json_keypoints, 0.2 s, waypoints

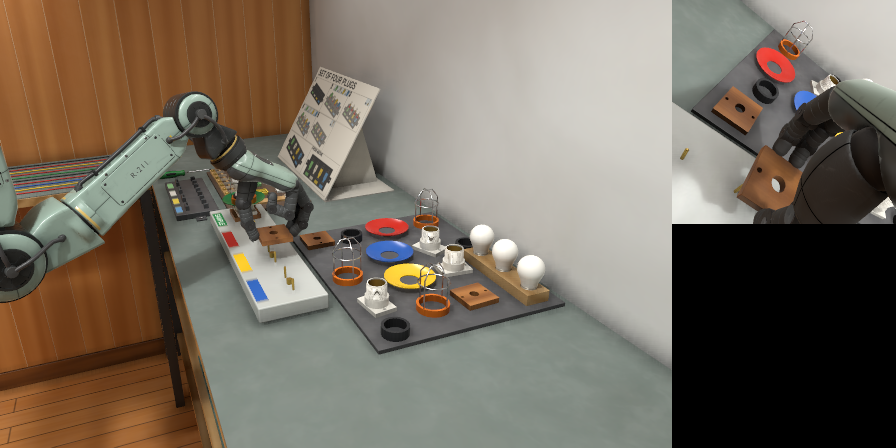R 464 220 88, 1 1 -100, 98 20 1, 54, tips 20 19 149, 31 92 150, 8 92 150, -13 52 67. Base. Camera 419 -762 512, 15 91 -39, 98 -17 -3
{"arm": {"points": [462.6, 219.1, 208.1, 427.9, 212.5, 87.6, 500.4, 227.2, 88.6], "thumb": [19.6, 19.2, 148.5], "index": [30.9, 92.4, 149.7], "middle": [7.8, 92.2, 149.7], "ring": [-13.4, 51.8, 67.5]}, "base": [0.0, 0.0, 0.000]}

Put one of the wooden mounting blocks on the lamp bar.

{"arm": {"points": [459.6, 218.8, 195.0, 430.9, 213.4, 74.9, 488.9, 225.3, 75.1], "thumb": [20.3, 26.8, 147.7], "index": [30.6, 88.4, 149.2], "middle": [7.7, 89.4, 149.0], "ring": [-13.4, 52.0, 67.6]}}
